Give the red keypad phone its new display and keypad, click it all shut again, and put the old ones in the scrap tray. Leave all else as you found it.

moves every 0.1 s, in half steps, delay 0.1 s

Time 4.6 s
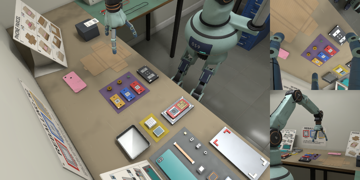C554 R472628414500600500576500435142t500418647i571541647m429541647e547533445

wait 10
B502502500
B506507500
B512514500
B517520500
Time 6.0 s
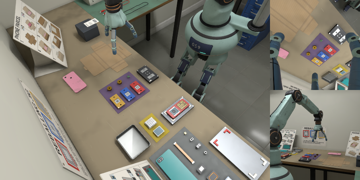C554 R472628412500600500576500435142t500418647i571541647m429541647e547533443

B522526500
B526530500
B529533500
B529533500
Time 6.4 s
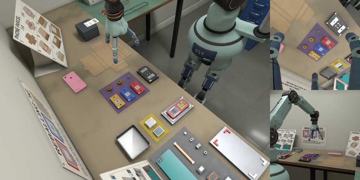C554 R474628397500600500576500435142t500418647i571541647m429541647e549533430

B529533500
B527531500
B524529500
B520524500
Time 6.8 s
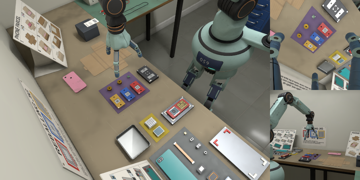C554 R477628378500600500576501435142t500418647i571541647m429541647e552533411

B516518500
B510511500
B504504500
hold
